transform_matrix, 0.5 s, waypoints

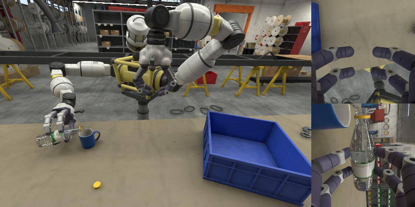R 836 60 118, 63 75 -17, 17 8 98, 51, tips 29 -39 234, 29 38 234, -29 39 234, -29 -41 235. L 498 456 349, 0 0 -100, 41 -91 0, 42, tips 29 34 211, 29 -34 211, -29 -34 211, -29 34 211. Camera 1066 813 631, -76 -47 -45, -54 84 3
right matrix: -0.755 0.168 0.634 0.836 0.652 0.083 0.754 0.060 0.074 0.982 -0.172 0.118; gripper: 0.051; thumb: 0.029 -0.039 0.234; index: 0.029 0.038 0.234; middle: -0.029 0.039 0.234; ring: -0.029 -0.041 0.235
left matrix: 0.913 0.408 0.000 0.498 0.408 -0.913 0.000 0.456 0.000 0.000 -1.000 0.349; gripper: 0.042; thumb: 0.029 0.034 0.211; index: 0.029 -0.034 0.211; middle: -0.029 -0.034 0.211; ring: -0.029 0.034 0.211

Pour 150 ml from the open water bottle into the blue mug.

right matrix: -0.761 0.152 0.630 0.836 0.646 0.095 0.757 0.061 0.055 0.984 -0.171 0.121; gripper: 0.037; thumb: 0.029 -0.022 0.229; index: 0.029 0.014 0.227; middle: -0.029 0.014 0.227; ring: -0.029 -0.014 0.226
left gripper: 0.041
